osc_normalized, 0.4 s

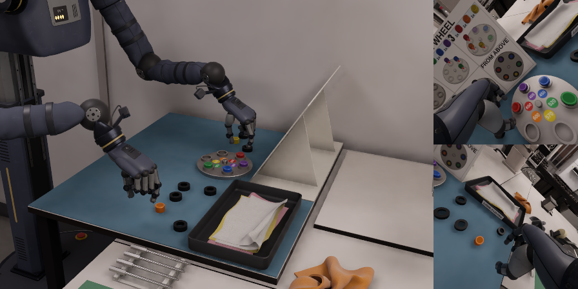R 503 -251 74, 0 0 -100, 100 5 0, 27, tips 15 18 124, 15 76 126, 6 44 74, -10 41 66, -22 39 60. L 597 166 63, 1 5 -100, -99 15 0, 26, tips 15 -18 124, 15 -75 125, 6 -43 74, -10 -41 66, -21 -39 59. Base. Camera 1059 -1116 670, -35 84 -41, 92 40 2

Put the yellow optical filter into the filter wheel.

[0.000, 0.000, 0.000, 0.000, 0.000, 0.000, 0.45, 0.000, 0.000, 0.000, 0.000, 0.000, 0.000, 0.000, 0.000, 0.000, 0.000, 0.000, 0.000, 0.000, 0.000, 0.000, -0.007, 0.027, 0.016, 0.000, -0.003, 0.011, 0.46, 0.000, 0.000, 0.000, 0.000, 0.000, 0.000, 0.000, 0.000, 0.000, 0.000, 0.000, 0.000, 0.000, 0.000, 0.000, 0.000, 0.000, 0.000]
